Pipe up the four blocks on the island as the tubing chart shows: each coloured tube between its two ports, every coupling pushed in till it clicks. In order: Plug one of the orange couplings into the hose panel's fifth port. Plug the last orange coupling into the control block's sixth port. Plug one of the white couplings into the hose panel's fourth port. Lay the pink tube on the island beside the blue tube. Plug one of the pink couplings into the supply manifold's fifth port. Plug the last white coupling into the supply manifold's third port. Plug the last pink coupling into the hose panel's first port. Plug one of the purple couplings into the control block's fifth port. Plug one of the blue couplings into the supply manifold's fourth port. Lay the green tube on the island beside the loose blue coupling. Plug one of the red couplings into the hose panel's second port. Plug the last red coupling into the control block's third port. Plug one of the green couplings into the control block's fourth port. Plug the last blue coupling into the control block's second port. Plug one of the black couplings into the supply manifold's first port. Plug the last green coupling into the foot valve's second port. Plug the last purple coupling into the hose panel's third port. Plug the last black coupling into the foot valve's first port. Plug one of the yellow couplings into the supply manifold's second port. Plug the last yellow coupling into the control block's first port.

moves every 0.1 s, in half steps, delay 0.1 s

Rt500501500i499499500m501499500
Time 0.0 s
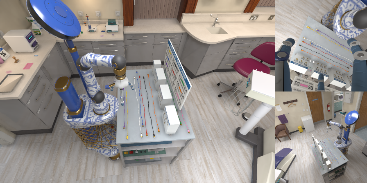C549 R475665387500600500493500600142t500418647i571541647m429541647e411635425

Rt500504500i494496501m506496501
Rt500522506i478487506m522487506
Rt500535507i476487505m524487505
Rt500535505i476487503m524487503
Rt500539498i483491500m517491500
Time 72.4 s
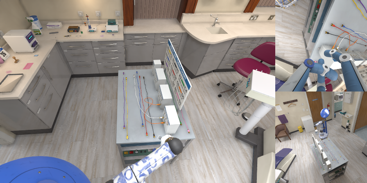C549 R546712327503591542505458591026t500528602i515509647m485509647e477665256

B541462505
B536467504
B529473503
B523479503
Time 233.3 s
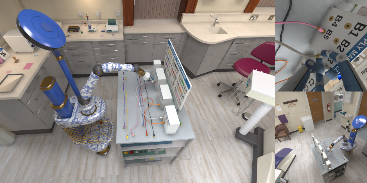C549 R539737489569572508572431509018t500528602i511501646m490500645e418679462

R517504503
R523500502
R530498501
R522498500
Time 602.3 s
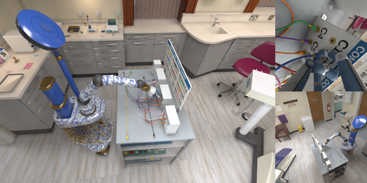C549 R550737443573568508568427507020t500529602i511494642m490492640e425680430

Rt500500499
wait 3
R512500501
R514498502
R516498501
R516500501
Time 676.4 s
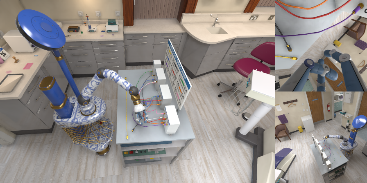C549 R508733372525571434524430433026t500528602i515509647m485509646e428686460

R467522505498540501500e533544531
R470526502501540502500e538548523
R472530503501540502500e537546515
R474532502498540501500
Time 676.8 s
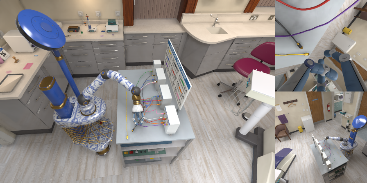C549 R501738372504572430504430429026t500528602i515509647m485509646e434695465

R477534503498540501500
R476536501500538500500
R476536501500538500500
R478536500501538502500
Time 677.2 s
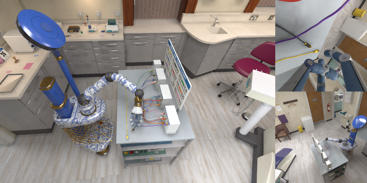C549 R496745372487571431486430430026t500528603i515509647m485509646e440702466

R482540500501534502500
R484548499500522500500
R489550501
R496532500
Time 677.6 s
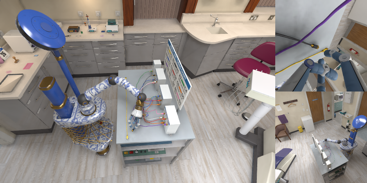C549 R492754373473571435472429435026t500528602i515509647m485509646e445709464

hold
R500500500
hold
R500502500
R504518498500502500500
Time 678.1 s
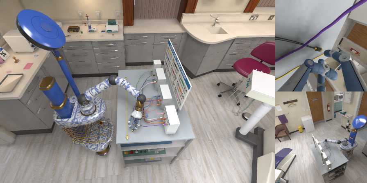C549 R491757373473571435473429435026t500528602i515509647m485509646e446711464

R507534496
R507536496500502500500
R502530499
R500518500
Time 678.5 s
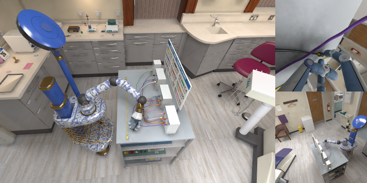C549 R492762372472571435472429435026t500528602i515509647m485509646e447714464

hold
Ri500497499m500498501
Ri500495498m500497501
Ri493491499m508493501
Ri483487490m516488491
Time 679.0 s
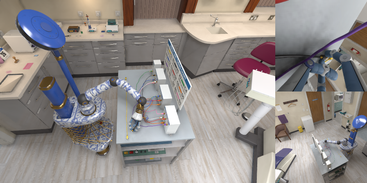C549 R492764372472571435472429435027t500528602i515510647m486510647e448715464

Ri482486488
R500508500m513489490
Ri487490491m512491492
Ri488491492
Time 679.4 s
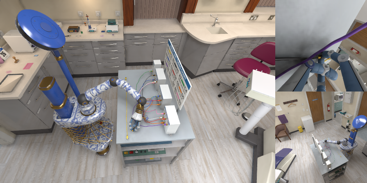C549 R492764372472570435472429436020t500528603i511505645m488506646e448715464

hold
Rt500500499
Ri488491493m511491493
Ri489491493
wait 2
R502506504t500500501
R502502504
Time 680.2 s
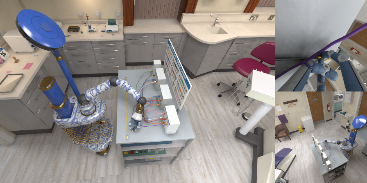C549 R492764372472570435472429436020t500528602i511505645m488506646e448715464

Ri490491494
Ri490493494
R501504502m511494494
Rt500500499i490495495
Rt500500498i484493491m516493493
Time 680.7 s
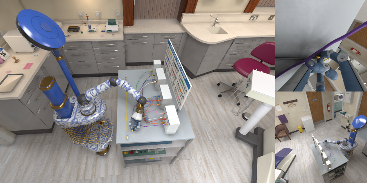C549 R492763372472570435472429436019t500528602i511503644m488504646e448714464

Ri483494492m517494493
hold
Rt500500501m516494491
hold
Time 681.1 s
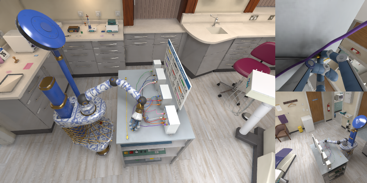C549 R492763372472570435472429435018t500528601i510502645m488504647e448714464

Rt500500502m517494491
hold
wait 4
Rt500500498i509505499m494503500
Rm491505500
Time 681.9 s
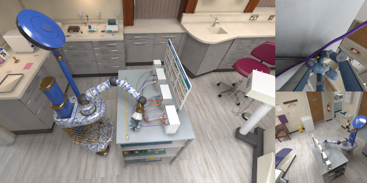C549 R492763372472571435472429435018t500528603i510502645m488504647e448714464

Rt500500499i509505499m490505500
Rt500500501i507504500m489504501
Ri501501501m494501501
Ri497500502m503499501
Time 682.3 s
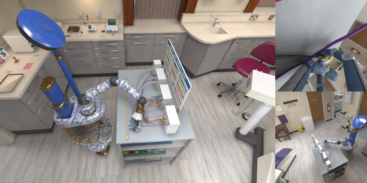C549 R492764372472571435472429435033t500529602i520508644m478509647e448714464

Rm507499500
Ri496500501m507499499
Rm509498498
Rm504499499
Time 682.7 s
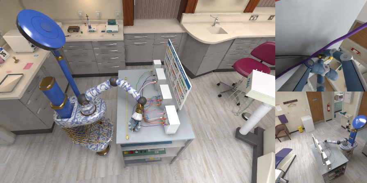C549 R492764372472571435472429435028t500529602i517508646m483509647e448714464

Rm501500500
hold
hold
R500504500
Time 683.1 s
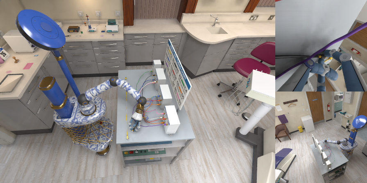C549 R492764372472571435472429435025t500528602i515508646m486508646e448714464

R500506500i500501501
R500506500m499500500
Ri499500501m498499500
Ri500498501m497498500
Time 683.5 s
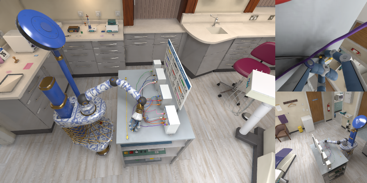C549 R493764372472571435472429435026t500529602i515510646m486510646e448714464

Ri500497501m496497501
Ri501496501m498495501
Ri484488491m515488492
Ri483487489
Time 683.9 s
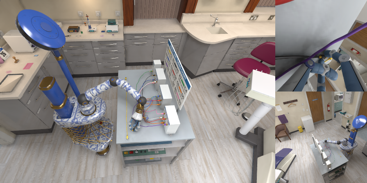C549 R492764372472571435472429435024t500528602i513509647m486508647e448715464

Ri485488491m514490493
Ri489491493m510492494
Ri490493494m510493495
hold
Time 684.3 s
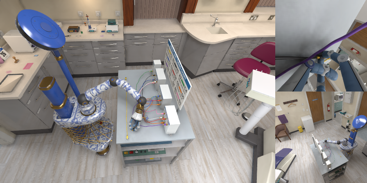C549 R492763372472570435472429436020t500528602i511505645m488506646e448714464

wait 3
R501506502t500500499
R501504502
Rt500500501
Rt500500501
hold
hold
Ri485494493m516494493
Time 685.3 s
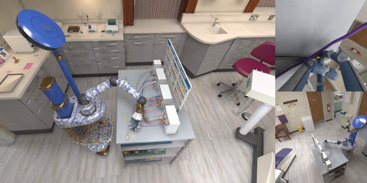C549 R492763372472571435472429435020t500529602i511505645m488505646e448714464

Rt500500499i485494494
hold
hold
Ri485493492
Rm516493492
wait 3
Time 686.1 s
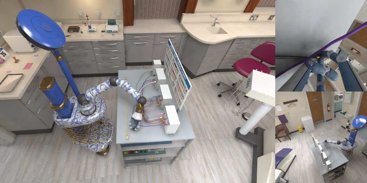C549 R492763372472571435472429435019t500529601i510505646m488505647e448714464

Rt500500501e499492494
Re491470482
Re486454471
R499508498t500500499e484450463
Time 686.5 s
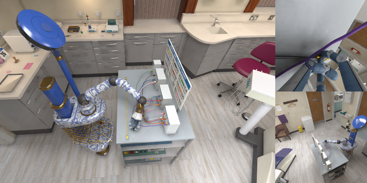C549 R492763372472570435472429436019t500529602i510504647m488505647e446709461

Re484452459
Re485456456
Re486460453
R497492499e484466463
